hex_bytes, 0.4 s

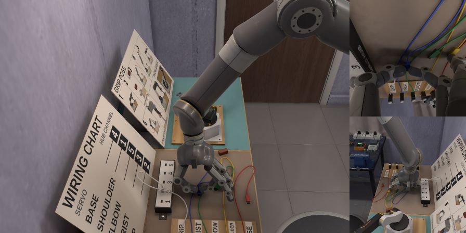R 35 866 616, 7 94 -34, 99 -10 -7, 4, tips 0 -16 159, 30 98 174, 0 11 162, -30 95 176. Camera 888, -3 66 75, 100 5 0

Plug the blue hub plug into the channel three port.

8007F780A80C7FB809EB980078782180080080080089D833800800800
